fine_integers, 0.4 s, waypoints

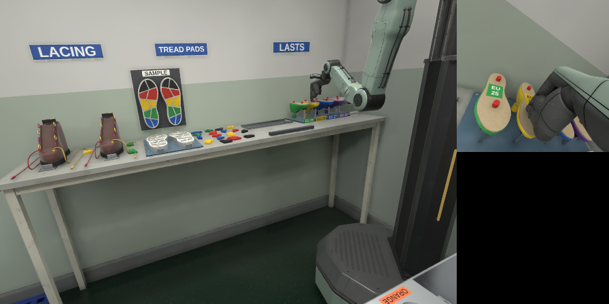R 372 -498 951, 19 -21 -96, 33 -91 26, 0, tips 28 53 97, 23 57 149, 8 52 90, -13 48 80. Base. Camera 292 1085 1111, 38 -87 -31, -92 -38 -7
37179,-49803,95125,28402,5217,2127,0,2753,5251,9656,2321,5696,14877,824,5224,8988,-1317,4833,8018,0,0,0

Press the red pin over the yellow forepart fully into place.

36881,-50054,95118,28399,5211,2115,0,2751,5273,9649,2345,5767,14898,826,5224,8978,-1320,4834,8009,3,0,2
